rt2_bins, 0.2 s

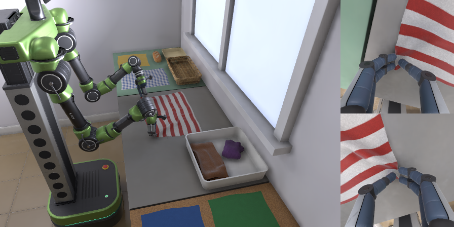R 495 -193 36, 6 -3 -100, -35 -94 0, 4, tips 0 -11 144, 12 11 146, -12 10 146. L 494 202 36, 6 2 -100, 29 -96 0, 4, tips 0 11 145, 12 -10 146, -12 -11 146. Base. Camera 346 -1266 975, 18 78 -60, 97 -23 -1

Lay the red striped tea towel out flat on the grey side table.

0 128 127 130 128 128 128 201 128 125 128 128 129 128 128 128 128 128 129 130 128 128 128 199 128 129 128 128 127 128 128 128 128 128 128 128
